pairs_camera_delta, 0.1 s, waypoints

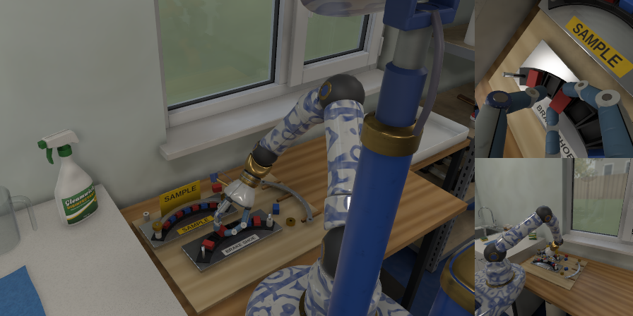R -47 198 1217, -50 85 13, 49 16 85, 27, tips 0 -19 145, 21 10 146, -21 10 146. Base. Camera 905, 1 -83 -55

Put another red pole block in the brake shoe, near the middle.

position x=+1 y=+1 z=+0 rotation rx=+0.4 ry=+0.6 rz=-0.9 grip=-15 thumb thumb_x=+0 thumb_y=-1 thumb_z=+0 index index_x=-7 index_y=-1 index_z=-2 middle middle_x=+6 middle_y=-1 middle_z=-2 | base forward=+0 left=+0 turn_left=+0.0
